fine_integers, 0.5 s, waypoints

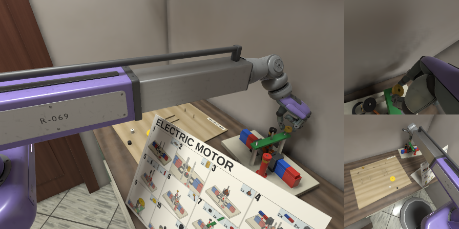R 882 -156 151, 0 1 -100, 58 -82 -1, 3, tips 15 30 122, 16 64 122, 7 32 70, -8 29 64, -17 31 57. Base. Camera 282 -422 584, 41 72 -57, 86 -51 -3
88183,-15634,15146,-29887,-9462,-17,305,1542,2999,12175,1602,6361,12248,682,3248,7018,-763,2874,6385,-1723,3111,5661,0,0,0

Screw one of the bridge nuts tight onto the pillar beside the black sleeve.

88072,-15291,15140,-30101,-9526,-137,0,1671,4418,11749,1807,5032,11928,677,3198,7077,-788,2895,6297,-1676,3115,5729,-6,8,5
